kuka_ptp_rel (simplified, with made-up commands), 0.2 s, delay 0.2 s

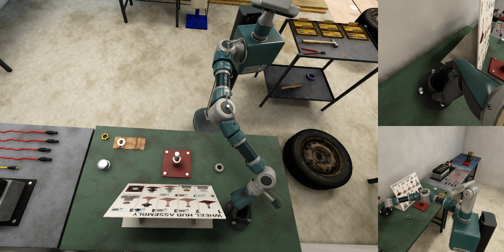R joints 87 23 -104 49 -128 75 -47, 781 -261 71, 44 3 -90, 6 -100 -1, 50, tips 15 10 125, 24 76 125, 6 76 125, -10 41 58, -21 40 53. Torso joints 673. Base. Camera 739 -552 964, -43 16 -89, 22 97 7

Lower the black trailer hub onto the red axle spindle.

PTP_REL {A1 0.35, A2 0.28, A3 0.05, A4 0.67, A5 -0.01, A6 0.40, A7 0.12}
GRIP(35.8)
